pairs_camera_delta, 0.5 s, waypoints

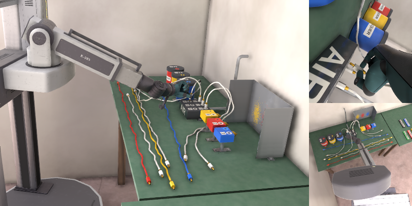R 196 -40 1805, 95 27 13, -2 -38 92, 0, tips 17 37 105, 19 57 103, 7 32 70, -8 29 64, -17 31 56. Base. Camera 1518, 5 -92 -38

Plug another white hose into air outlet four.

position x=-4 y=+7 z=+4 thumb thumb_x=+2 thumb_y=+17 thumb_z=-11 index index_x=+3 index_y=-13 index_z=-9 middle middle_x=+0 middle_y=+0 middle_z=+0 ring ring_x=+0 ring_y=+0 ring_z=+0 little little_x=+0 little_y=+0 little_z=+1
